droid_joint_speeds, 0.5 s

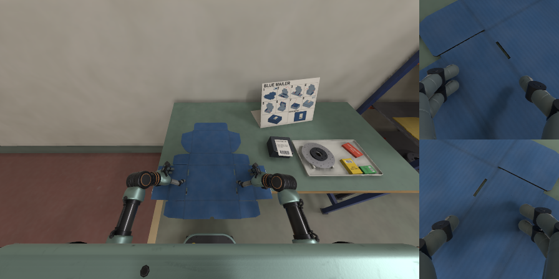R joints -16 11 109 35 -65 54, 434 -191 828, 45 40 -80, 59 -80 -7, 80, tips 0 -49 145, 12 48 147, -12 48 146. L joints -14 8 108 34 -66 51, 442 177 829, 44 -42 -80, -62 -78 7, 80, tips 0 49 145, 12 -47 147, -12 -49 147. Torso joints 789. Base. Head 0 52. Camera 124 0 1545, 62 0 -78, 0 -100 0

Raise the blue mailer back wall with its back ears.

[0.20, 0.21, -0.10, 0.34, -0.22, -0.45, 0.37, 0.000, 0.000, 0.000, 0.000, 0.000, 0.000, 0.000, 0.000, 0.000, 0.32, 0.17, -0.26, 0.35, 0.10, 0.48, 0.37, 0.000, 0.000, 0.000, 0.000, 0.000, 0.000, 0.000, 0.003, -0.002, 0.001, 0.000, 0.000, 0.000, 0.00, 0.00]
